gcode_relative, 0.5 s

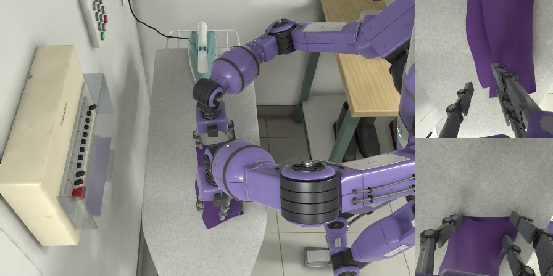R 541 -158 899, -10 0 -100, -99 -5 10, 92. L 561 101 948, 11 1 -99, -97 -20 -11, 44. Camera 568 683 2072, 0 -59 -81, -100 1 -1

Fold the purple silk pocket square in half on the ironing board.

T1 G91 G1 X0.0 Y0.0 Z0.0 A0.0 B0.0 C0.0 S91.5
T2 G91 G1 X-13.3 Y-2.5 Z17.3 A-0.9 B5.5 C4.2 S44.3
